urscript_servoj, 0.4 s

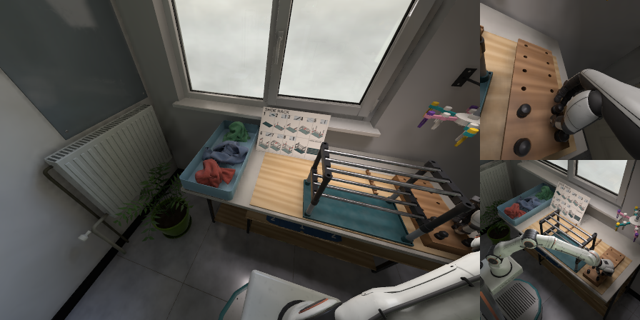R joints 55 46 67 13 40 -48, 576 -606 81, 0 0 -100, 84 -54 0, 35, tips 21 38 177, 33 94 178, 9 94 178, -14 57 94, -31 55 84. Torso joints 458. Base. Camera 21 178 731, 70 22 -68, 29 -96 0
servoj([0.9530, 0.8036, 1.1633, 0.2266, 0.7015, -0.8385])
rq_move(190)
set_thumb([0.021, 0.038, 0.177])
set_index([0.033, 0.094, 0.178])
set_middle([0.009, 0.094, 0.178])
set_ring([-0.014, 0.057, 0.094])
set_little([-0.031, 0.055, 0.084])
set_torso([0.458])
set_base([0.000, 0.000, 0.0000])

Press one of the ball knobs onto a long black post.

servoj([0.9524, 0.8057, 1.1542, 0.2200, 0.7082, -0.8349])
rq_move(212)
set_thumb([0.021, 0.045, 0.177])
set_index([0.033, 0.089, 0.178])
set_middle([0.009, 0.089, 0.178])
set_little([-0.030, 0.056, 0.084])
set_base([0.000, 0.000, 0.0001])
